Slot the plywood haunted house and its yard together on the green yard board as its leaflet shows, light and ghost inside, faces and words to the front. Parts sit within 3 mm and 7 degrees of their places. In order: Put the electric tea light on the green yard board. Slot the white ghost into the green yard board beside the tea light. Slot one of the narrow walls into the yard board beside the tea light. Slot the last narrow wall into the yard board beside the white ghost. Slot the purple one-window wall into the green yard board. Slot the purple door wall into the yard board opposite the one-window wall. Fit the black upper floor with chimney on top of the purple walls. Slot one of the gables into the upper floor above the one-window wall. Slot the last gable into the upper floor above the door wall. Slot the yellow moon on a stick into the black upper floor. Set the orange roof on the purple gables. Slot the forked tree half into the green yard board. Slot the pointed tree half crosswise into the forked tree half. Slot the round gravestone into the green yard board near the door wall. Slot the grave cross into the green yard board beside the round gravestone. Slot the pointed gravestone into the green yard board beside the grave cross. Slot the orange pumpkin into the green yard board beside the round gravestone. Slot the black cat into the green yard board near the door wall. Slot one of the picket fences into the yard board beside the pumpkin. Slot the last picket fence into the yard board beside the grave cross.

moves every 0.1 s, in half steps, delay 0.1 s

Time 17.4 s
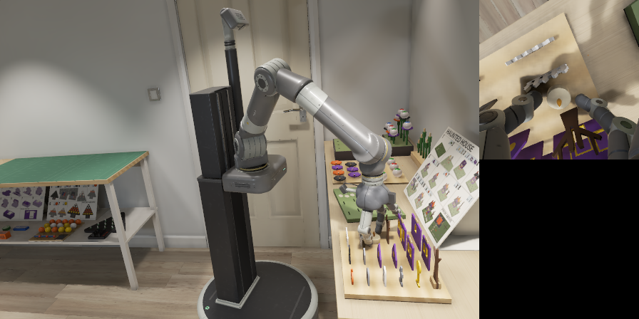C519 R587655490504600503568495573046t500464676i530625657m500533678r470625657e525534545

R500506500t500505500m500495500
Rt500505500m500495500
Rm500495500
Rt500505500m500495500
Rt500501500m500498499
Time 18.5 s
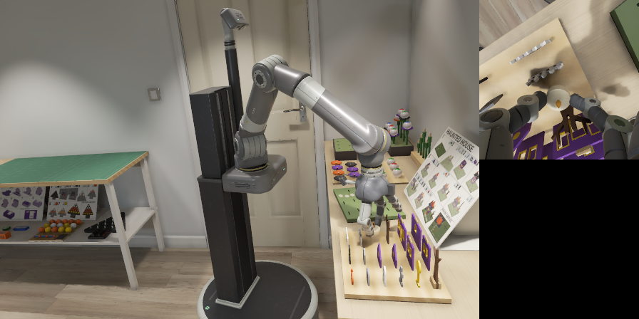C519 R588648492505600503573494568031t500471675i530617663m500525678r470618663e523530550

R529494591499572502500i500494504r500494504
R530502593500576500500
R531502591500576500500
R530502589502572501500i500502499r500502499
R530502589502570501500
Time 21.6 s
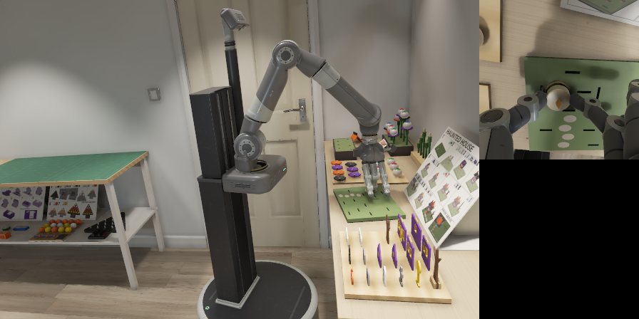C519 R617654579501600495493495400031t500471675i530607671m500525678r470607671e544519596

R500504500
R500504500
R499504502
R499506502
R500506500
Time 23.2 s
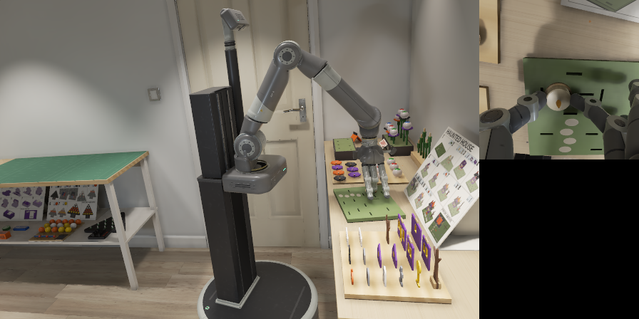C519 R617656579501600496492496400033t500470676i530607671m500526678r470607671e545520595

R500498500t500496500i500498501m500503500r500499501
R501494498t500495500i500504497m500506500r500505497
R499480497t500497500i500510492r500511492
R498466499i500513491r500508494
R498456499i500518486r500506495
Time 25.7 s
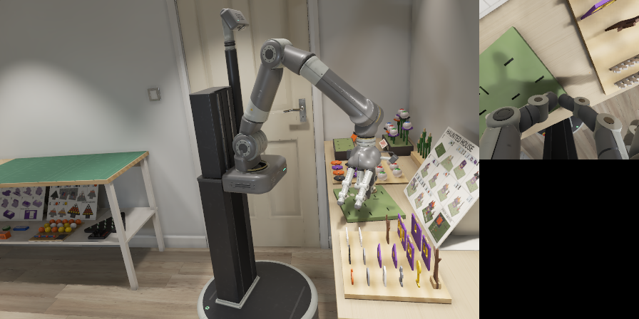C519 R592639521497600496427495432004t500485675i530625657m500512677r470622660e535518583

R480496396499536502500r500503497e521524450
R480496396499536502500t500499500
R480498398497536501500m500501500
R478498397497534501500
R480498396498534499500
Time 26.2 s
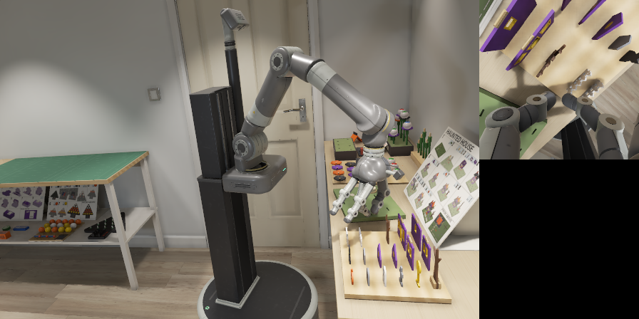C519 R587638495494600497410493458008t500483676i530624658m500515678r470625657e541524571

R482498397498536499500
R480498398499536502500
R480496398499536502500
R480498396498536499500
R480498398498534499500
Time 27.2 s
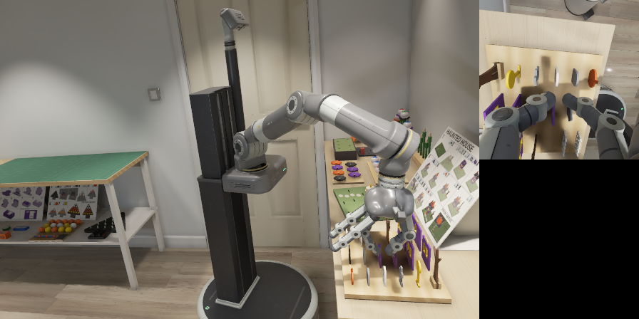C519 R576639443492600502402492519009t500483676i530624658m500515678r470625657e547560535

hold
R501500498
hold
hold
R500506500
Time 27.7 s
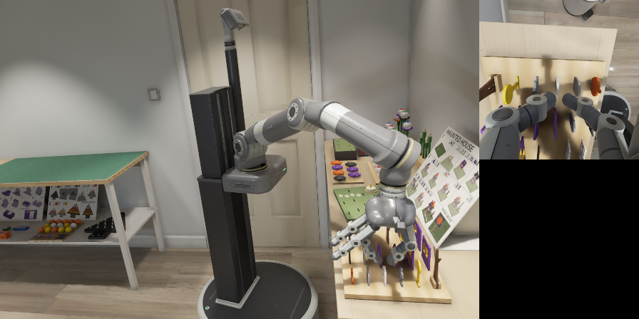C519 R576643441492600502403492522009t500483676i530624658m500515678r470625657e547565532

R499518502
R499526502
R502526501
R502516501
R500508500
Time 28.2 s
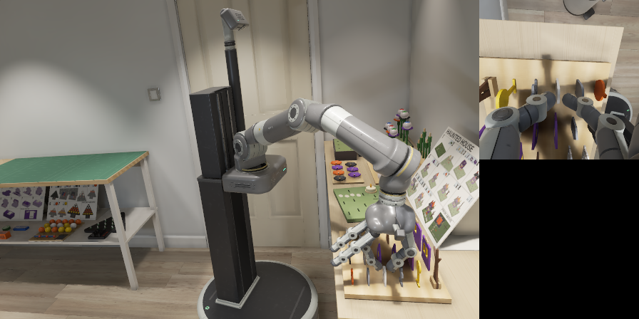C519 R576648441492600502403492522009t500483676i530624658m500515678r470625657e548566531

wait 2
Rt500501500i500501499m500499500
R500502500t500505500m500495500
R500506500
Rt500505500m500495500
R500500500t500502500m500498500
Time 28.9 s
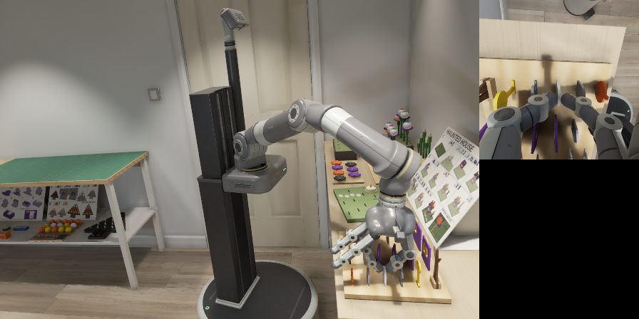C519 R576649441492600502403492522002t500486676i530623659m500512679r470625657e548566531

R500490500t500504498i500501499m500492496r500498502
R500480500t500509495i500497502m500484492r500493506
R500472500t500513493i500493506m500479489
R497466501t500512494i500492507r500492506
R484454502i500493505m500481491r500492506
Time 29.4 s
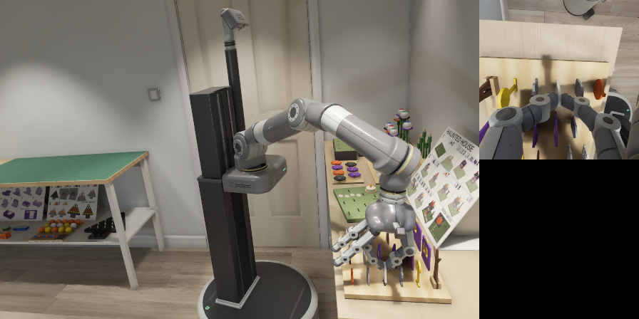C519 R576645441492600502403492522000t500488675i530616665m500510677r470619662e547565532

R471444508i500494504r500492506
R456436526i500494504r500492505
R452442546i500494504r500492505e477414549
R483464571500498500500i500494503r500492505e486414563
R518490591502496501500i500496502r500492505
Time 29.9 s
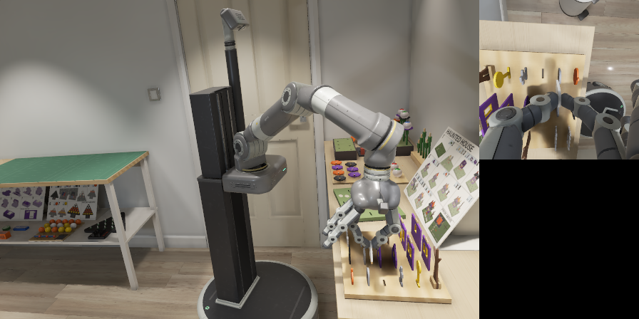C519 R567631446493600501403493522000t500488675i530608670m500510677r470608669e543550539

R541504600501496503500i500497502r500492505
R542508600501496503500i500495502r500494503
R541508600
R539508597502498501500i500498501
R539508597502496501500i500496502r500498500
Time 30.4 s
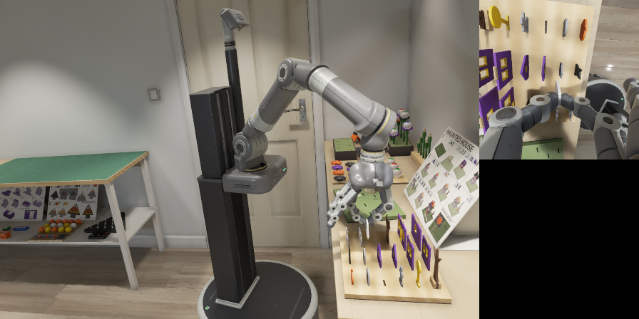C519 R577631475493600501402493519000t500488675i530599675m500510677r470597675e545531562

R541506598502496501500
R543506598500496500500i500497501r500498501
R541508600500496500500i500498500
R541508600502496501500
R540506595502496501500
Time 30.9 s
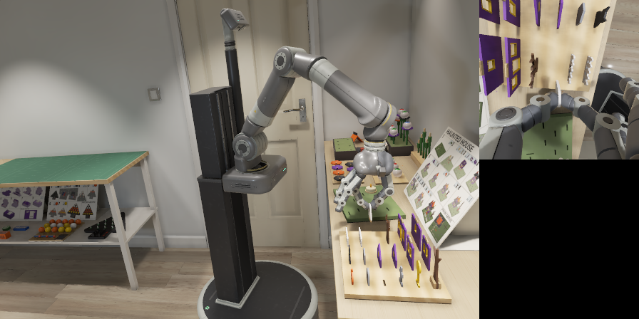C519 R589633502493600501401493515000t500488675i530595676m500510677r470595676e544523578

R540508595
R539508597502496501500e491484535
R541508600
R541508598500496500500
R541506598500496500500
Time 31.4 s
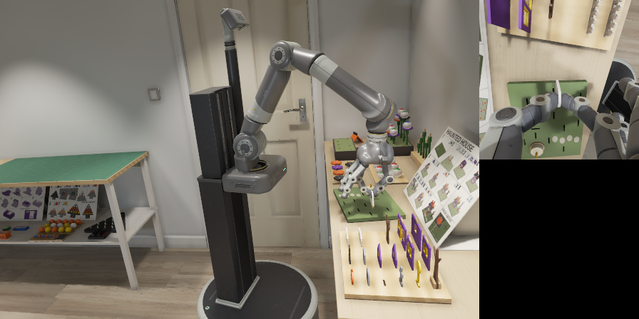C519 R599635526492600501401492512000t500488675i530595676m500510677r470595676e542520587

R539506599502496501500
R539508597
R542508596500498500500
R542508596500496500500
R535510591
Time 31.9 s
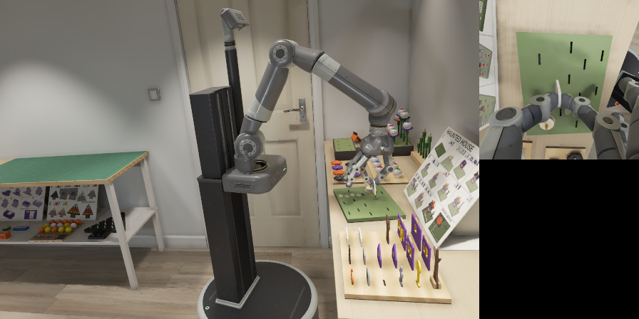C519 R612638556492600500401492509000t500488675i530595676m500510677r470595676e543519598

R524528561502498501500
R512542530
R505534508
R500514500
R498504499
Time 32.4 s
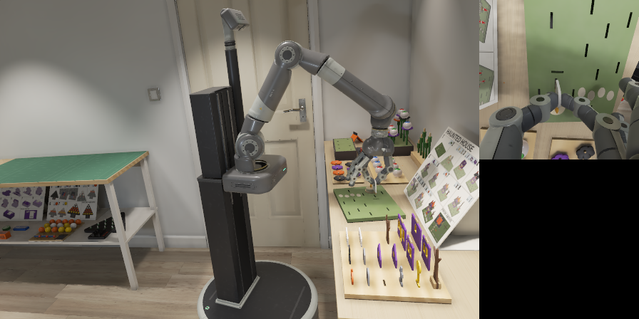C519 R617645568491600501401491507000t500488675i530595676m500510677r470595676e548521600

hold
hold
hold
R501502498499498502500
R503506499499498504500
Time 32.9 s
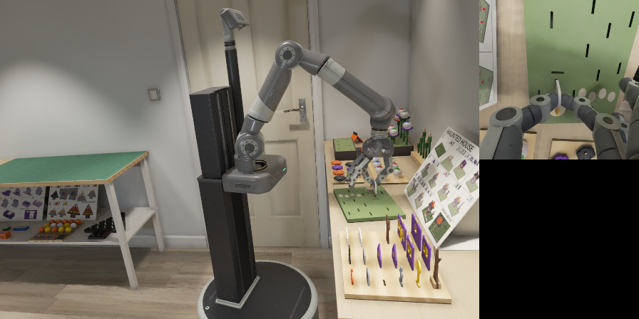C519 R617645568491600501401491507000t500488675i530595676m500510677r470595676e548521600

hold
R500504500
R500504500
R500508500
R500510500
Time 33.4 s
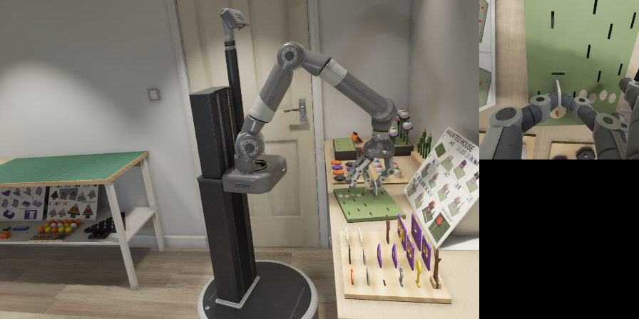C519 R617647568490599500401490506000t500488675i530595676m500510677r470595676e550522600

R498512499
R500512500
R500508500
hold
hold
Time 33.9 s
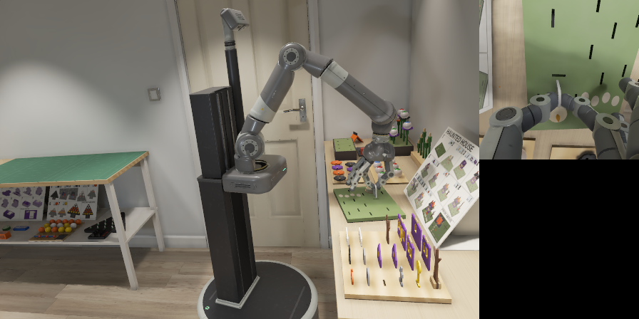C519 R617649568490599500401490506000t500488675i530595676m500510677r470595676e551523600

R500500500
hold
Rt500509497m500485494
R500502500t500503499m500495498
Rt500499500m500501500
Rt500498500m500502500
R500500500t500497500m500503500
R500498500t500496500m500503500
R500494500i500502499m500503500r500502499
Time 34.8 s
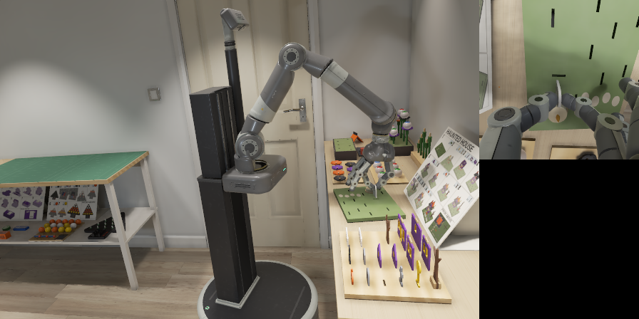C519 R617650568490599500401490506005t500485675i530595676m500513678r470595676e551523600

R500480500t500497500i500512494m500503500r500512493
R500464500t500498500i500520489r500517491
R500454500t500498500r500517490
R503454499i500515490m500501500r500516489
R503472499i500512491r500512490
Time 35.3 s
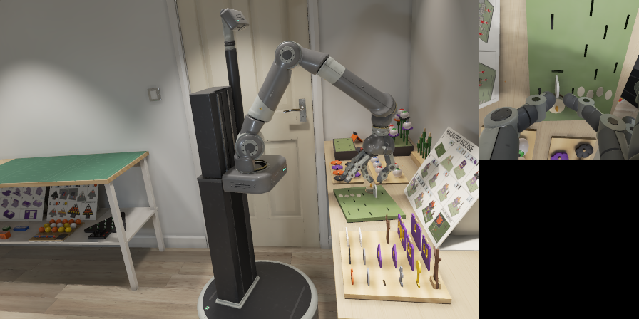C519 R617640568490600500401490506011t500482675i530615665m500516678r470614666e546520601

Ri500509493r500510492
Rr500506495
Ri500502498
R498498495t500499500r500501499
R498496467497502501500t500503499i500499500m500494498r500499501
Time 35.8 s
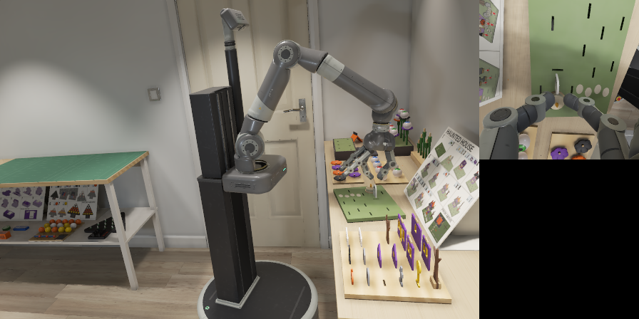C519 R617639568490599500401490506012t500481675i530624658m500517678r470624658e546520601

R498494435496504500500t500502500i500501499m500498500r500501499
R496494411496504500500t500504499i500499501m500493498r500498502
R494492399494504500500t500509497i500494505m500486495r500493506
R495492393494504500500t500501500i500500501m500498500r500501500e512512464
R495492393492504499500t500498501i500502498m500506502
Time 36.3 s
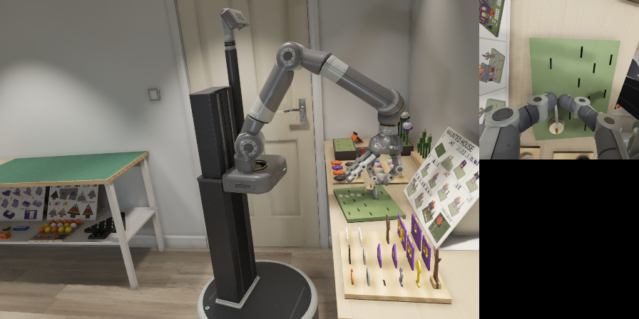C519 R616637543489599496401490511000t500486674i530620660m500507675r470620661e550523594

R495492391492504499500
R496490395492504499500
R495492393492504499500
R495492393492504499500
R495490393491506501500
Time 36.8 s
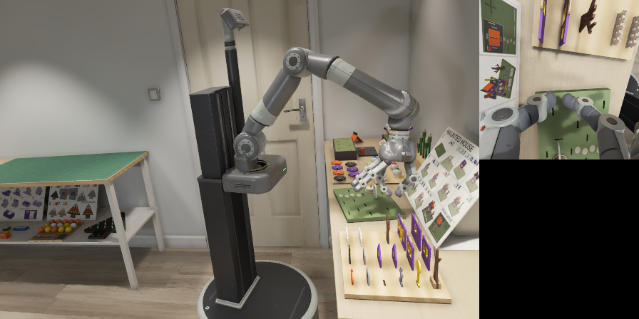C519 R614635513489599489402491515008t500484675i530624657m500515678r470624657e555529583

R495490393491506501500
R495492393492504499500
R495492393492504499500
R495492393492504499500
R495492393492504499500
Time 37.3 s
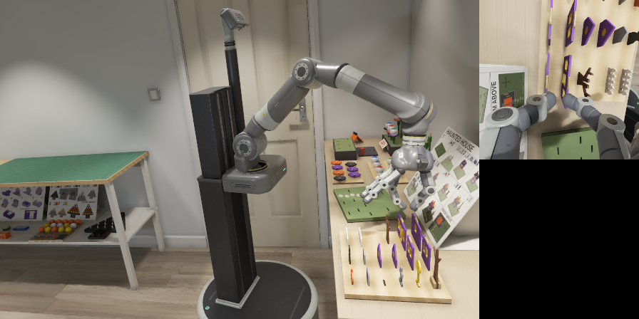C519 R612632483488598483402491520008t500484675i530624657m500515678r470624657e561540569

R495492393492504499500
R495496397492504499500
R497516419494502500500
R497532447496502500500
R499524476
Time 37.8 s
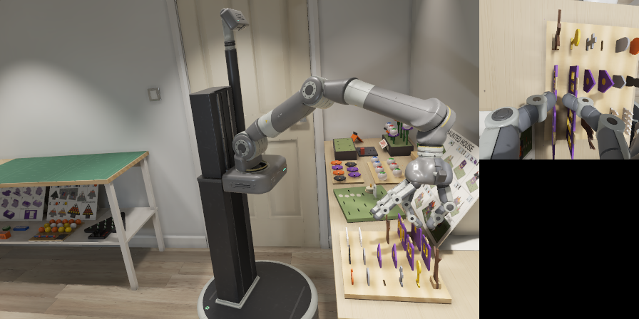C519 R611635459486597479403491524008t500484675i530624657m500515678r470624657e564555554

R498508493
hold
hold
hold
hold
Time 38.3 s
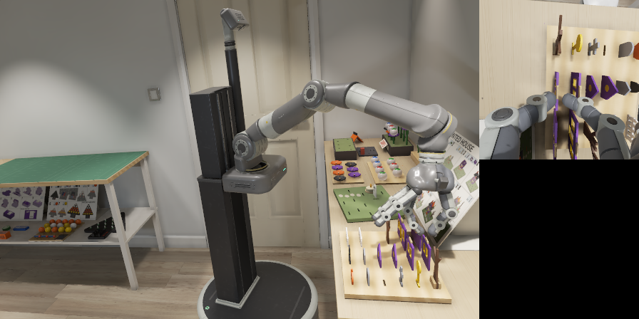C519 R611636458487597478403492524008t500484675i530624657m500515678r470624657e564555554

R499510497
R498522493501500498500
R498526493
R498522495e497504492
R501514498e494502493
hold
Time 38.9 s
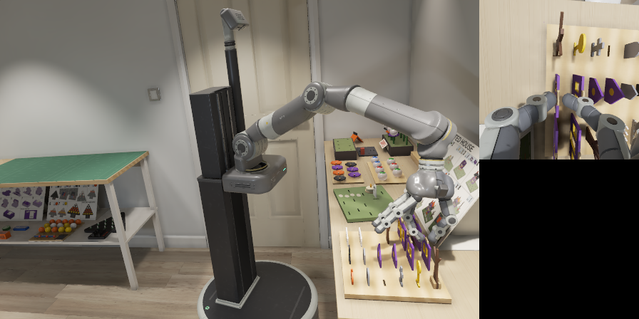C519 R610641457488597479403493524008t500484675i530624657m500515678r470624657e564557552

hold
hold
R500502500t500503500m500497500
R499506497t500504500m500496500
hold
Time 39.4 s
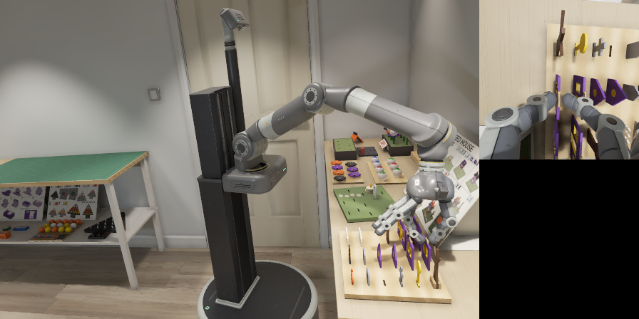C519 R610642457488597479403493524006t500484675i530624657m500514678r470624657e564557551

R500502500t500504500m500496500
Rt500499500m500499500
Rt500504499i500498502m500492497r500498502
R500490500t500508496i500494505m500485493r500493506
R500480500t500512494i500493506m500481490
R500472500i500492506m500482491r500492506
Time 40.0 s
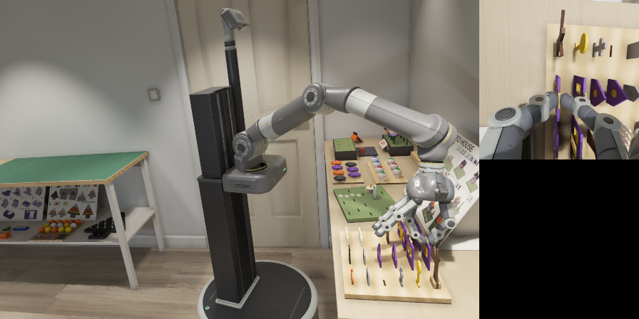C519 R610641456487597479403493524000t500487675i530623659m500510677r470622659e564557551

R500466500t500512495i500492506r500492506
R500448504i500492506r500492506
R501428509i500492505r500492505
R501410515500496500500i500492505r500492505
R501408526500490500500i500492505r500492505
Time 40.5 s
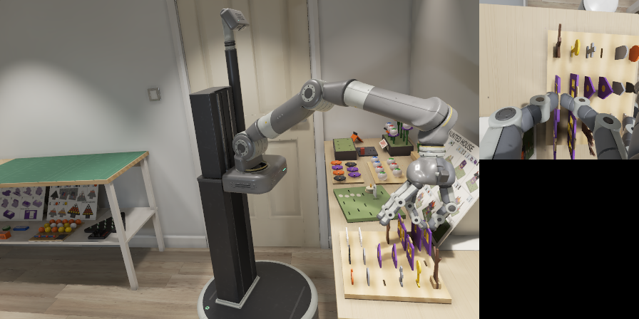C519 R611626458488597478403493524000t500488675i530609668m500509677r470609669e562552554

R499436551499480502500i500492505r500492505
R502472578499470502500i500492504r500492505
R503492598500464500500i500493504r500494503
R502500606502460501500i500494503
R502504610502458501500
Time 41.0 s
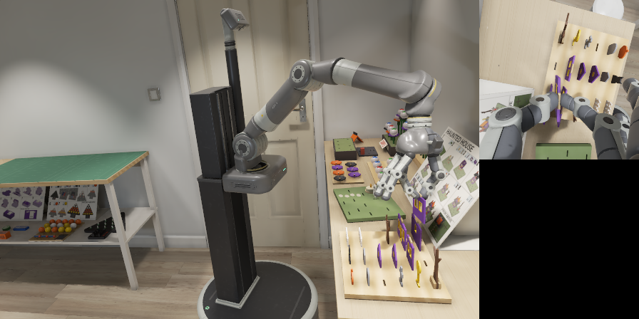C519 R611615477494597475400493498000t500488675i530598675m500509677r470598675e553531572

R504506611501458503500i500497501r500498500
R502504610501460503500
R502504610502460501500
R500504610500458500500
R502506610502458501500
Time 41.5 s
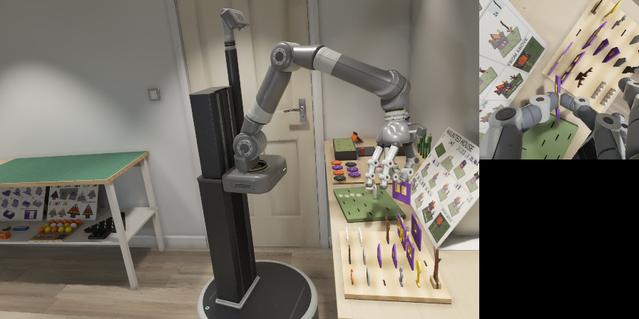C519 R613616507504597475409493459000t500488675i530594676m500509677r470595676e538518589

R503506608502460501500
R503506608502458501500
R502504610502458501500
R503504608502458501500
R503506608502458501500
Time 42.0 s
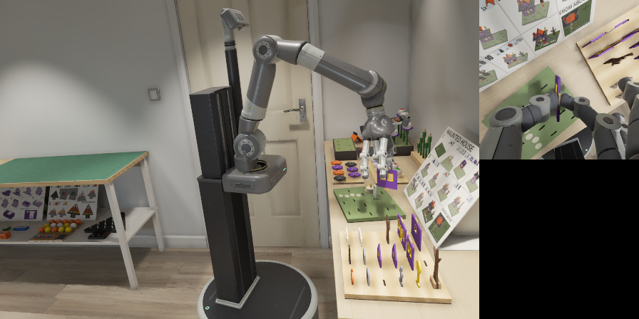C519 R614618535513597477430492429000t500488675i530594676m500509677r470595676e526512596

R503504608502458501500
R503504608500458500500
R503506608500460500500
R503506608502458501500
R503506608502458501500
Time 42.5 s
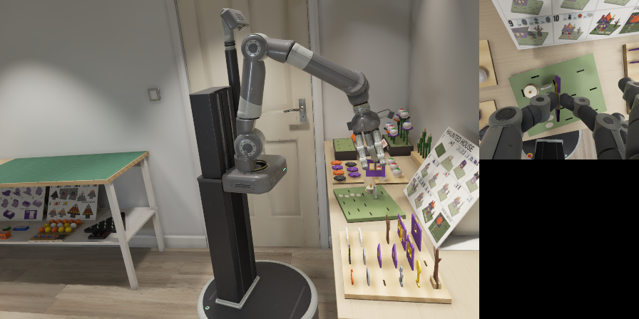C519 R615619565520596483464492407000t500488675i530594676m500509677r470595676e516509603

R501528591502466501500
R502562561502476501500
R505578532502486501500
R507572509
R506550500
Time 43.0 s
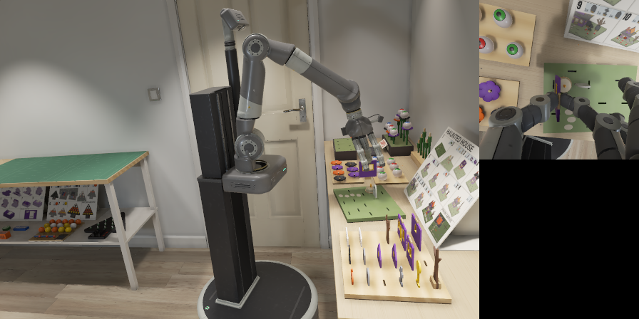C519 R616631586523597490492492401000t500488675i530594676m500509677r470595676e518510604

R503526497
R501508498
R498502499
hold
hold
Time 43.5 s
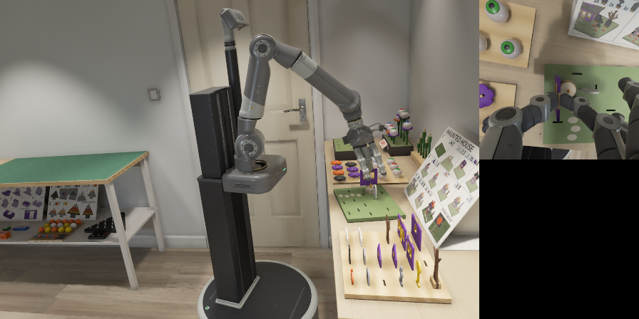C519 R617638586523597490492492401000t500488675i530594676m500509677r470595676e523511604

R500500500
R503504499
R503506499497502501500
R502504501
R501502503
R500504500
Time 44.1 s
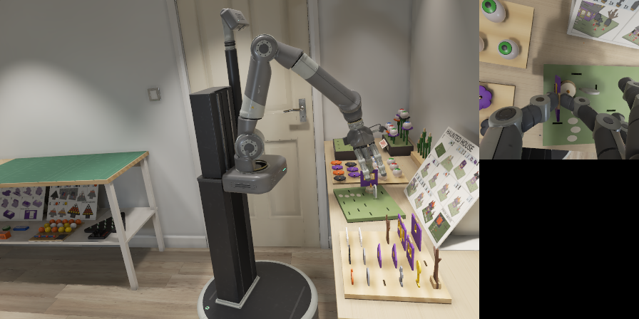C519 R617639586523597489491491401000t500488675i530594676m500509677r470595676e524511604

R501508498
R500512500
R500512500
R500510500
R498508499
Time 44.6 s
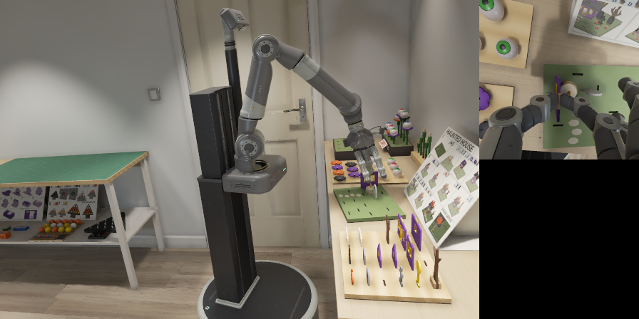C519 R617641586523597489491491401000t500488675i530594676m500509677r470595676e526512604

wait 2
R500502500t500509496m500487494r500499501
Rt500503499m500495498r500499500
Rt500499500m500501500r500500499
Rt500498500m500502500r500501500
R500500500t500496500m500503500r500501500
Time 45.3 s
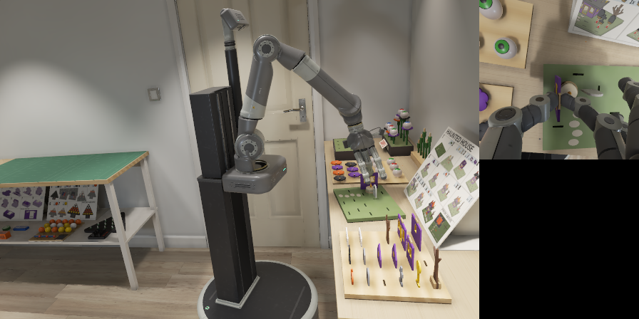C519 R617642586523597489491491401001t500487675i530594676m500511677r470594676e526512604

R498494499
R494474500t500497500
R489458496500498500500t500498500i500513494m500502500r500512494
R487460467501488503500t500498500i500517491m500502500r500517491
R486472432500478504500t500498501i500520487m500502501r500517490
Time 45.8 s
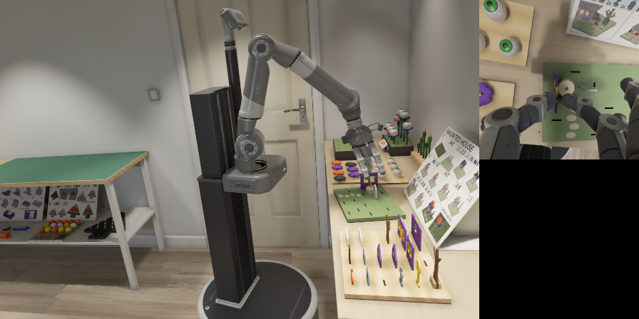C519 R615635584523597490495491401008t500483675i530604672m500515677r470605671e521510603

R489484406500472504500i500518487m500502501r500516489
R489492397500468506500i500514490r500513490
R489498395500468506500t500499500r500510492
R489498395500468506500i500504497
R489496395498466506500
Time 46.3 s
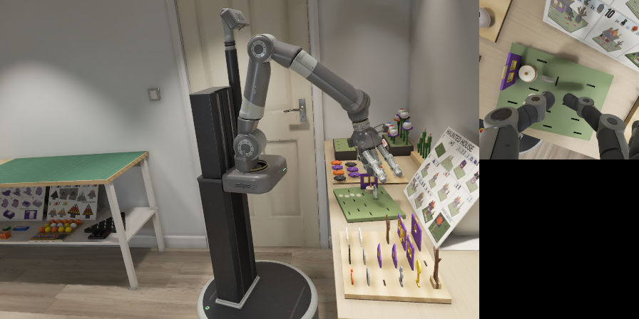C519 R612633559520598496521492403011t500481676i530623658m500516678r470623659e522511598

R489496395498466506500i500501499
R489498395498468506500r500501499
R489498395496468505500
R489498395496466505500i500502498
R489498397496466505500
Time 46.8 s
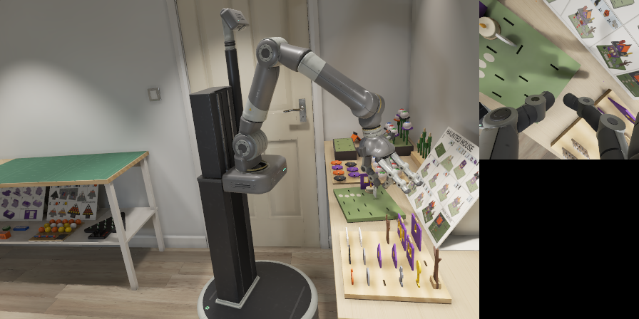C519 R608632527515599500554492416012t500481676i530623659m500516678r470624657e532517583

R489498397497468503500
R489496397497468503500
R489496395494468504500
R489498395494468504500
R491498398495468502500
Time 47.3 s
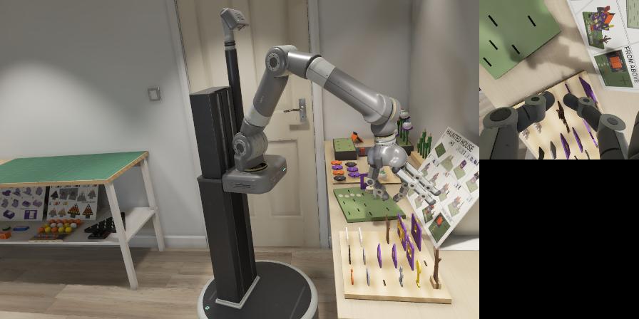C519 R605631501511599501576492436012t500481676i530623659m500516678r470625657e537523570

R489498397495468502500
R489498397494468504500
R489498397493468502500
R489498397493468502500
R489502401493468502500
